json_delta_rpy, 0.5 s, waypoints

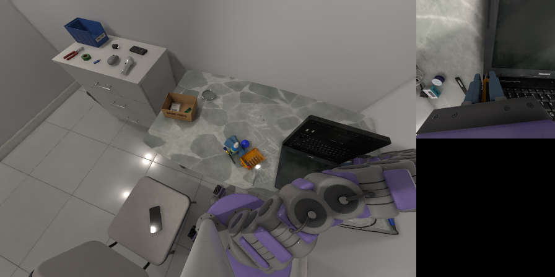R 601 -349 59, 22 4 -98, -41 91 -5, 19. Base. Camera 22 174 797, 38 24 -89, 54 -84 0

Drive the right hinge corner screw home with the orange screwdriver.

{"arm": {"position": {"x": 1.0, "y": 8.4, "z": -8.8}, "rotation": {"roll": 8.6, "pitch": 5.5, "yaw": -44.9}, "grip": 0.00}, "base": {"forward": 0.2, "left": 0.1, "turn_left": 0.0}}
